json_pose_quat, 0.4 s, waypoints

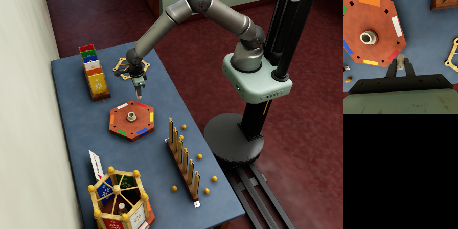R 619 -45 100, 0 0 -100, -2 -100 0, 21. Camera 852 1023 1202, -23 -60 -76, -93 36 0
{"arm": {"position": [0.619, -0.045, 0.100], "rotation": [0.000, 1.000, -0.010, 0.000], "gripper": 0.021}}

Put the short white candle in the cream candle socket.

{"arm": {"position": [0.676, 0.035, 0.121], "rotation": [0.001, 1.000, -0.017, -0.001], "gripper": 0.000}}
